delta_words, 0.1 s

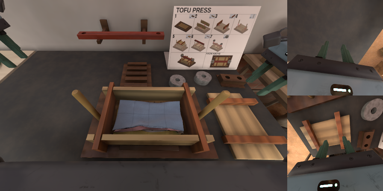R 369 243 211, -1 100 -2, 0 2 100, 46. L -417 194 281, 1 100 -1, -2 -1 -100, 40. Base. Head 0 55. Camera 407, 0 82 57, 100 0 0

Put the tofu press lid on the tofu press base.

R right 13 down 18 away 9 tipaway 0 L right 0
